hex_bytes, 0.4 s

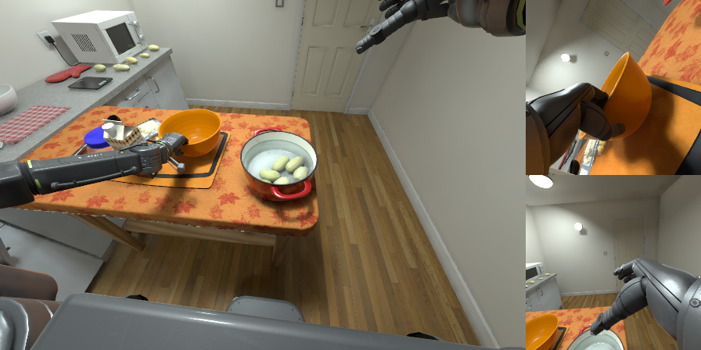R 148 47 302, -59 57 57, 45 -35 82, 81, tips 13 -10 103, 18 89 104, 3 90 105, -11 90 102, -24 88 86. L -304 454 500, -15 87 46, -26 42 -87, 18, tips 13 -24 104, 18 -55 105, 3 -55 105, -10 -55 102, -23 -57 91. Camera 550, 0 77 63, 100 0 0

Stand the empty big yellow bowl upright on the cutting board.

80080080080080080000080080080080080080080080080080080080080080080075F7934E680080080026D7FD92D8058036D88027FC6E17FC7FF6F58048006F57DE
